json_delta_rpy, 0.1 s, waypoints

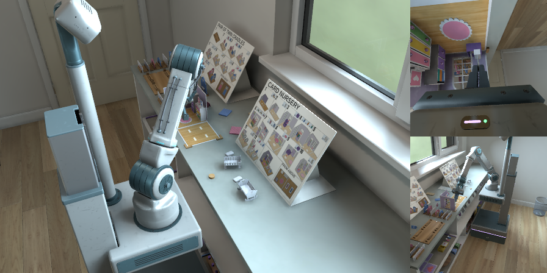R 313 561 800, -2 77 -64, -100 -2 1, 2. Base. Camera -103 -967 1710, 28 77 -57, 93 -37 -5

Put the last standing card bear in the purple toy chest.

{"arm": {"position": {"x": -2.1, "y": 26.7, "z": -2.0}, "rotation": {"roll": 0.0, "pitch": -0.5, "yaw": -1.0}, "grip": 0.03}, "base": {"forward": 0.2, "left": 0.0, "turn_left": 0.0}}
